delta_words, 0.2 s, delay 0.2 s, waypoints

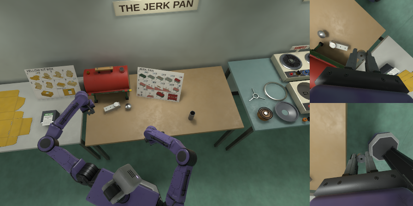R -31 1416 438, 0 100 0, 43 0 -90, 25. L -480 1263 621, 0 100 0, -84 0 -54, 27. Base. Camera 1591, 0 88 48, 100 0 0

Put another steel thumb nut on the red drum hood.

R left 1 down 1 away 2 tipaway 0 close 25 L left 3 down 1 away 1 tipaway 0 close 27 B558504581
